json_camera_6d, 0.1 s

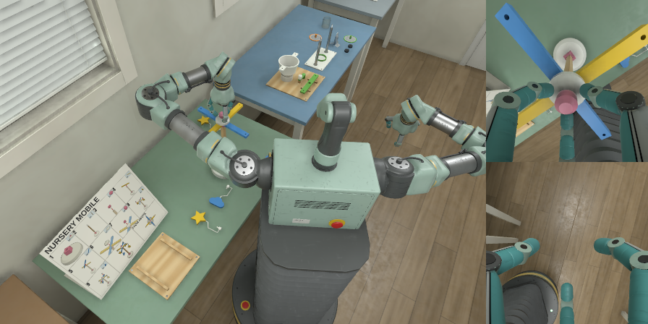R 651 -123 1391, 20 27 94, 69 64 -33, 77, tips 0 -46 146, 40 23 146, -41 24 147. L -83 -191 1343, -5 60 80, 70 -55 46, 38, tips 0 27 146, 24 -14 147, -23 -13 147. Base. Camera 1298, 0 -62 -79
{"right": {"position": [0.651, -0.123, 1.391], "rotation": [0.691, -0.720, 0.061, 0.694, 0.638, -0.333], "gripper": 0.077, "thumb": [0.000, -0.046, 0.146], "index": [0.040, 0.023, 0.146], "middle": [-0.041, 0.024, 0.147]}, "left": {"position": [-0.083, -0.191, 1.343], "rotation": [-0.716, -0.576, 0.395, 0.697, -0.552, 0.458], "gripper": 0.038, "thumb": [0.000, 0.027, 0.146], "index": [0.024, -0.014, 0.147], "middle": [-0.023, -0.013, 0.147]}, "base": [0.000, 0.000, 0.000]}

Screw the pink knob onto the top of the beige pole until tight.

{"right": {"position": [0.651, -0.123, 1.391], "rotation": [0.691, -0.720, 0.061, 0.694, 0.638, -0.333], "gripper": 0.078, "thumb": [0.000, -0.047, 0.146], "index": [0.040, 0.023, 0.146], "middle": [-0.041, 0.024, 0.147]}, "left": {"position": [-0.083, -0.191, 1.343], "rotation": [-0.978, -0.188, 0.089, 0.203, -0.774, 0.600], "gripper": 0.038, "thumb": [0.000, 0.026, 0.146], "index": [0.024, -0.014, 0.147], "middle": [-0.023, -0.013, 0.147]}, "base": [0.000, 0.000, -0.001]}
